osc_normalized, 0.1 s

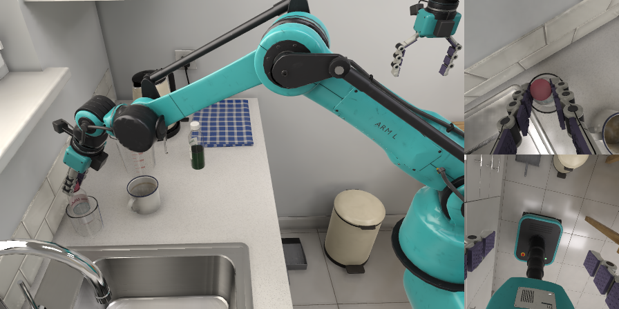R 487 63 361, 0 0 -100, 0 -100 0, 116. L 294 951 176, 17 47 -86, 95 -32 0, 26. Camera -367 576 779, 79 -2 -62, -3 -100 0

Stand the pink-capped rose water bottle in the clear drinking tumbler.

[0.000, 0.000, 0.000, 0.000, 0.000, 0.000, -1.00, 0.000, -0.001, -0.036, 0.000, 0.000, 0.000, 0.99]
